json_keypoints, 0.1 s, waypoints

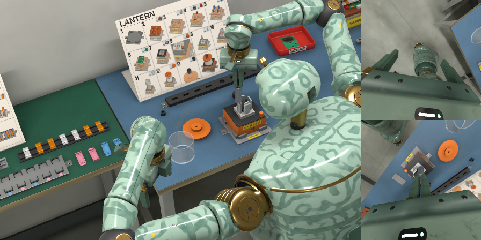R 471 -158 214, 0 1 -100, 78 62 1, 4. L 350 299 217, 0 0 -100, 32 -95 0, 110. Base. Camera -481 890 1471, 54 -46 -71, -69 -72 -7
{"right": {"points": [470.7, -158.9, 334.1, 461.4, -165.4, 214.0, 480.6, -150.2, 214.1]}, "left": {"points": [349.8, 299.1, 337.3, 370.9, 237.2, 217.5, 328.8, 360.2, 217.1]}, "base": [0.0, 0.0, 0.000]}

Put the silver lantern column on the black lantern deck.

{"right": {"points": [471.1, -164.6, 335.6, 464.6, -171.6, 215.5, 477.9, -156.7, 215.6]}, "left": {"points": [350.8, 298.1, 337.7, 371.0, 236.4, 217.6, 330.1, 359.8, 217.7]}, "base": [0.4, -0.3, 0.000]}
